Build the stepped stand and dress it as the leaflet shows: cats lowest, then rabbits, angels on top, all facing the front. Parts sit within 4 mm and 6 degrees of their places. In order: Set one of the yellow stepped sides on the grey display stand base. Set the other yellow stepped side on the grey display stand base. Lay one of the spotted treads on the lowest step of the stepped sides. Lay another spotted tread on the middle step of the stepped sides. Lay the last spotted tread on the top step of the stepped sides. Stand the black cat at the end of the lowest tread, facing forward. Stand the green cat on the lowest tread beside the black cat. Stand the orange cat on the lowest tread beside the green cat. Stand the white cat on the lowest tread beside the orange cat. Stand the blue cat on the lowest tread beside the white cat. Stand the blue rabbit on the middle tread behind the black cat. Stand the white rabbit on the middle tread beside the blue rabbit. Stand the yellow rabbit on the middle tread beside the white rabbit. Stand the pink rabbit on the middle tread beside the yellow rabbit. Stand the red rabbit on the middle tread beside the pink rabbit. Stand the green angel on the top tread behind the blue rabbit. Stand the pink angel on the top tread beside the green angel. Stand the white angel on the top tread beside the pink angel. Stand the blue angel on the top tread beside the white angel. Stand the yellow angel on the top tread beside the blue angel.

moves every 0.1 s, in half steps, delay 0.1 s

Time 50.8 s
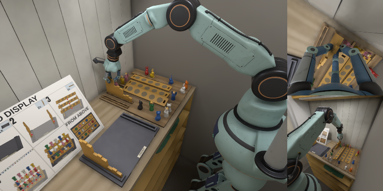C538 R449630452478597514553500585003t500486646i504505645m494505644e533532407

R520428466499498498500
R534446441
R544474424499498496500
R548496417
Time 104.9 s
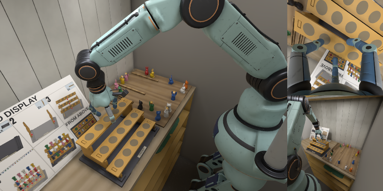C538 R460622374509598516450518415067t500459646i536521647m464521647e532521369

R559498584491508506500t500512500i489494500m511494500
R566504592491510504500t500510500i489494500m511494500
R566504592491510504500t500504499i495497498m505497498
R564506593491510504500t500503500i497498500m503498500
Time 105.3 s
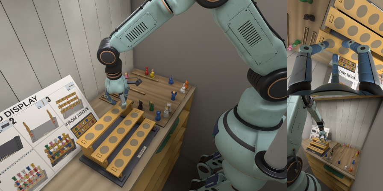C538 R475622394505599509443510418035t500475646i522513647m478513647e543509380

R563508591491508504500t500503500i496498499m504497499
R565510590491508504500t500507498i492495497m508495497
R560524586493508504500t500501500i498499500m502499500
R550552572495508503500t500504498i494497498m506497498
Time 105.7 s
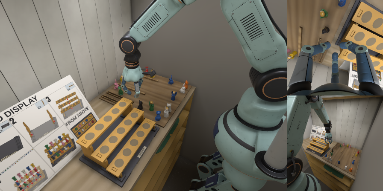C538 R489625413501600502438502422024t500479645i517510645m483510645e551505390

R536568550496506501500t500498501i503502502m497502502
R517564526t500498501
R504546509
R502522501501500502500
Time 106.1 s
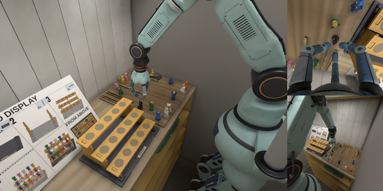C538 R494638420501600500436500423029t500477646i519511646m481511646e547510396

R500504500
hold
hold
R495514497499502498500
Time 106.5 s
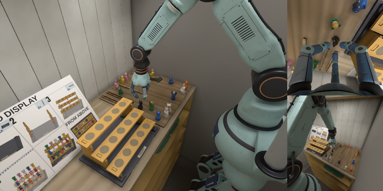C538 R494638420500600500436500423030t500477646i519511646m480512647e547510397

R493530496499504498500
R493546498500504500500
R496550499
R498542499
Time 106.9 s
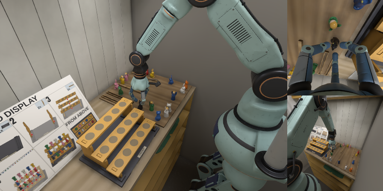C538 R492647420500600500434500425030t500477646i519511646m480512647e542516398

R498528501
R500514500
hold
hold
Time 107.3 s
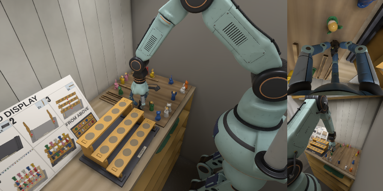C538 R492651420500600500434500425030t500477646i519511646m480512647e540518399

Rt500505500i496497500m504497500
hold
Rm504497500
Rt500505500i496498500m505498500
Rt500504500i496498500m505498500
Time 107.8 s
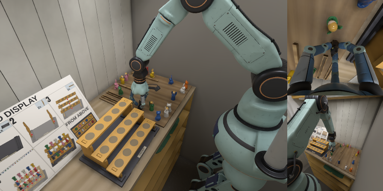C538 R492651420500600500434500425021t500482646i516509647m484509647e540518399

Rt500504500i496498500m505498500
Rt500505500i495497500m505497500
Rt500502499i496498498m503497498
Rt500506497i491495495m508495495
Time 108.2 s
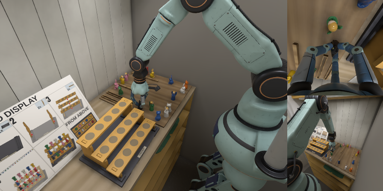C538 R492651420500600500434500425014t500485647i513508648m487508648e541518399

Rt500510494i487492491m513492491
Rt500511494m514492491
Rm513493492
hold
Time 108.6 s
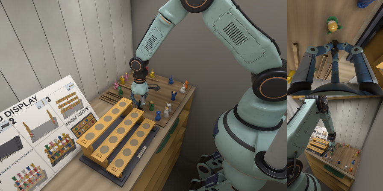C538 R492651420500600500434500425011t500486646i512507646m489507646e540518399

hold
R500478500i487493493m512492493
R500452500
R500424500
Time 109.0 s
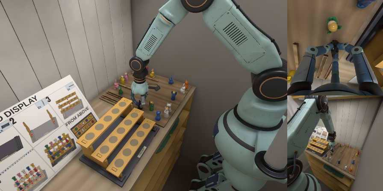C538 R492648420500600500434500425011t500486646i512507646m489507646e543515398

R501408498
R500398492500504500500
R497400480500508500500
R490414455499516498500
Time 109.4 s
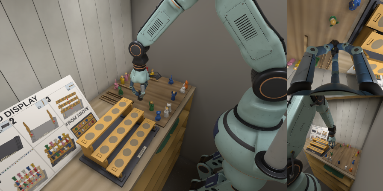C538 R492628419499600500433500426011t500486646i512507646m489507646e553504392

R486436431499526498500
R481466414500534500500
R480490402500538500500
R480508400498540501500
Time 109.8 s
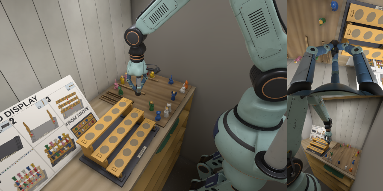C538 R489616403500600500419500442011t500486646i512507646m489507646e556500384

R480518400498540501500
R480520402498540501500
R480520400498540501500
R480520400498540501500
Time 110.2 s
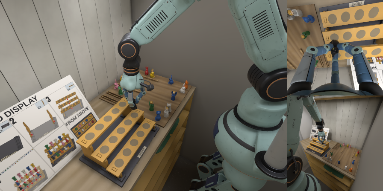C538 R485619384500600500406500465011t500486646i512507646m489507646e553501378

R480520400500540500500
R480520402500540500500
R478520400498540501500
R480520400498540501500i489492493
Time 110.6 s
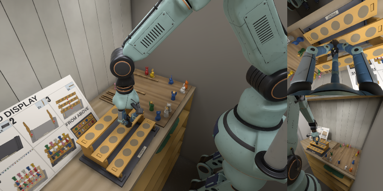C538 R480624359500600501400500498011t500486646i512507646m489507646e546506366

R480522400499540502500
R481528406499536502500
R482536418498532501500
R488544445498522501500
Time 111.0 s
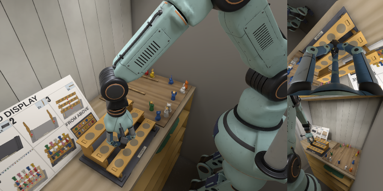C538 R475630338500600501403500526011t500486646i512507646m489507646e540513356

R495544474498510501500
R500526494
R500508500t500506497i492494495m507494495
hold
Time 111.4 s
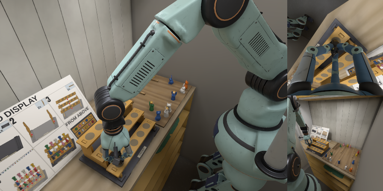C538 R474637332500600500406500533011t500486646i512507646m489507646e537516354

Ri492494496m507494496
R500500500501500502500i493495496m508495496
R500504500503502503500
R500510500506504507500
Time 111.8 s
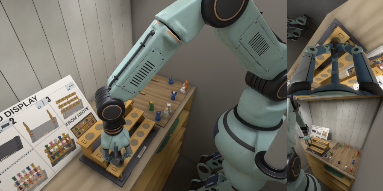C538 R474637333499600500406499533012t500485646i512506646m488506646e537516354

R499516498506504507500
R499518498503502505500t500505498i494496497m506496497
R498512501t500502499i498499499m502499499
Rt500499500i501501500m499501500
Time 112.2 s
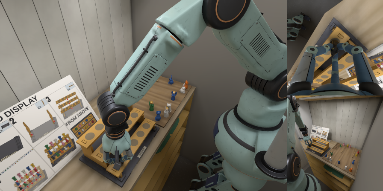C538 R474640332495600504407494535012t500485646i512506646m488507646e536517352

Rt500497500i503502500m497502500
Rt500495500i504502500m496502500
Rt500492500i507504500m493504500
Rt500495500i505503500
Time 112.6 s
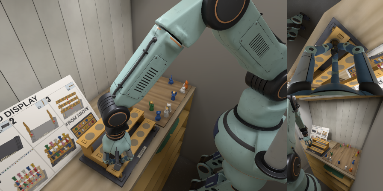C538 R474640332495600504407494535020t500481646i515508646m485509646e536517352

hold
hold
hold
R502478499
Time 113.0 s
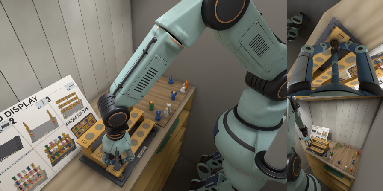C538 R474640333495600504407494535029t500477646i520511646m480512646e536517352

R502454501
R504428509
R502414522
R497426552
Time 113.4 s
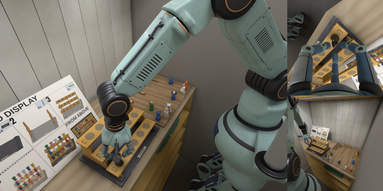C538 R474626335495600503407494535030t500477646i520511646m480512646e543510355

R492452581501498498500
R490480596
R488496603499498498500
R488502603
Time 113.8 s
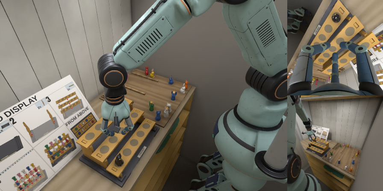C538 R472620354496600503406495534030t500477646i520511646m480512646e545506365

R488502603499498498500
R488504603
R486504605
R488504604499498498500
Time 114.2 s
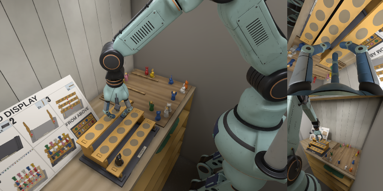C538 R470621377497600502406496533030t500477646i520511646m480512646e544508374

R488504604
R488504603
R488502603502498499500
R486504603499498498500
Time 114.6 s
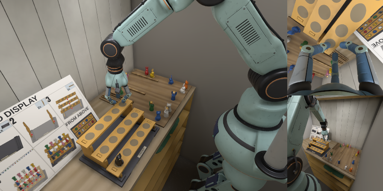C538 R468622400498600502405497532030t500477646i520511646m480512646e541512385

R486504603499498498500
R486504605
R488502603500498500500
R488502604
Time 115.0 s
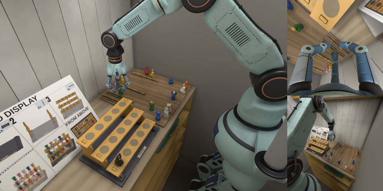C538 R465622419499600501405499531030t500477646i520511646m480512646e539517392

R488504604
R488510603501498498500
R487520601
R489544584500498500500
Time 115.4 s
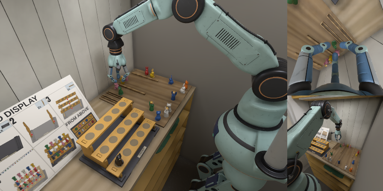C538 R462625445500600500404500529030t500477646i520511646m480512646e535531407

R492564562
R495564536
R498550515
R499526502
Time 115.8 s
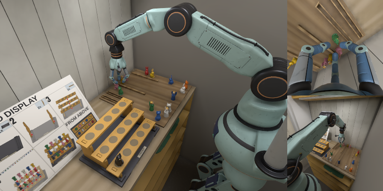C538 R461637454500600500404500529030t500477646i520511646m480512646e532542413

R500510500
hold
hold
R496514499500502500500
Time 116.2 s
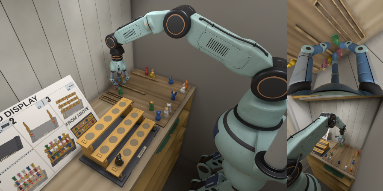C538 R461638454500600500404500529030t500477646i520511646m480512646e531543413

R494530500
R494544502500502500500
R496550501
R500544500
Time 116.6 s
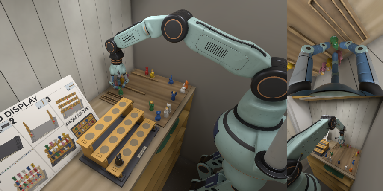C538 R460646454500600500405500530030t500477646i520511646m480512646e530547414

R500528500
R500512500
R500504500
hold
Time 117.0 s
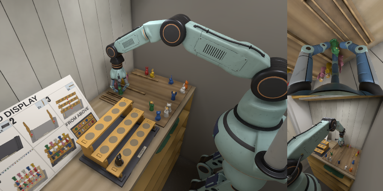C538 R460651454500600500405500530030t500477646i520511646m480512646e529551414

Rt500504500i496498500m504498500
hold
Rt500504500
Rt500504500i496498500m504498500
Rt500504500i496498500m504498500
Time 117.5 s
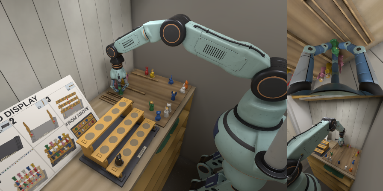C538 R460651454500600500405500530022t500481646i516509646m484510646e529551414

Rt500504500m504498500
Rt500504500i496498500m504497500
Rt500501500i499500500m501499500
Rt500504498i494497497m505496497
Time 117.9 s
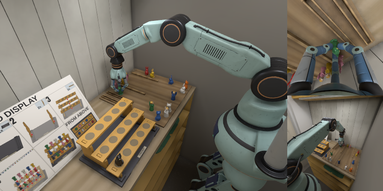C538 R460651454500600500405500530015t500485647i513508647m486508647e529551414

Rt500508496i489494494m511494494
Rt500510495i487492492m514492492
Rt500510495
hold
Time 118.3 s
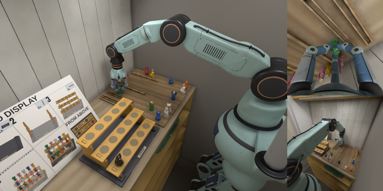C538 R460651454500600500405500530012t500486646i512506645m488507646e529551414

Ri489494494m512493493
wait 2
R500476500
R500450500
R501422496
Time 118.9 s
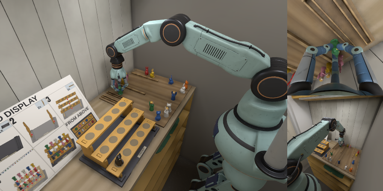C538 R460647454500600500405500530012t500486646i511507645m488507646e530548414

R502406491500496500500
R506398476500488500500
R509406456499482498500
R513424432499470498500
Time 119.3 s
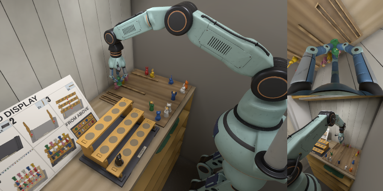C538 R461628450499600500403499524012t500486646i511507645m488507646e534533409

R516446413499462498500
R519466400499456498500
R520482397500454500500
R520492395500452500500
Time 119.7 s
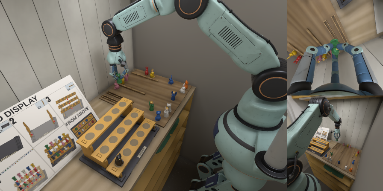C538 R464617431500600501400500495012t500486646i511507645m488507646e539519398

R519494394498452499500
R519494394498452499500
R520494395499452498500
R521494393500452500500
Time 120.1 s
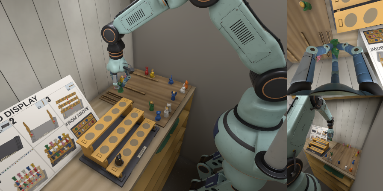C538 R469616408500600500408500460012t500486646i511507645m488507646e544510387

R519494394498452501500
R520492395498452499500
R520494395499454498500
R520494395500454500500
